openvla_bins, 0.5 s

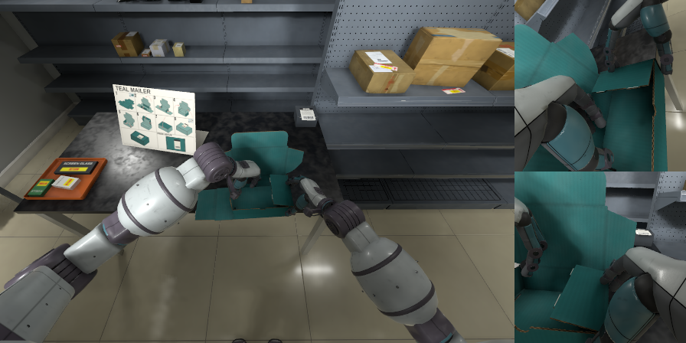R 127 102 770, -50 35 79, 12 -88 47, 106, tips 21 -5 153, 30 122 154, 5 120 155. L -46 59 750, -13 56 82, -76 48 -45, 36, tips 22 -29 154, 30 -86 155, 6 -86 154. Base. Head 0 52. Camera 1474, 0 -62 -78

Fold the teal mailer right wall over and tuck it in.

128 128 128 128 128 128 195 128 128 128 129 127 129 129 127 128 143 125 121 99 125 62 79 128 128 128 128 128 128 128 128 128 128 128 128 128 128
